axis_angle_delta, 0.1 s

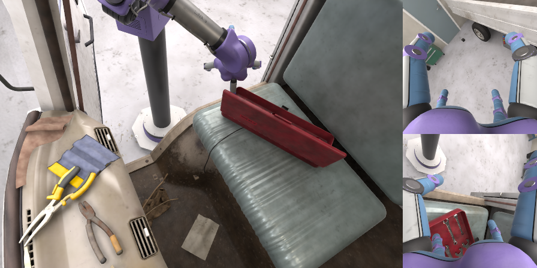R 498 -257 155, -10 62 -78, 93 33 15, 159, tips 0 -89 179, 144 0 159, 0 89 179, -144 0 159. L 473 685 491, 73 42 -54, 57 -80 15, 195, tips 0 110 179, 110 0 179, 0 -110 179, -110 0 179. Camera 580 -965 817, -11 49 -86, 93 35 8

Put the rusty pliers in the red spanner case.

right position: 0.0 0.0 -1.1; rotation: -0.53 -0.73 0.44 0.1; gripper: 15.9; thumb: 0.0 0.0 0.1; index: 0.2 0.0 -0.2; middle: 0.0 0.0 0.0; ring: -0.3 0.0 -0.3
left position: 0.0 0.0 0.0
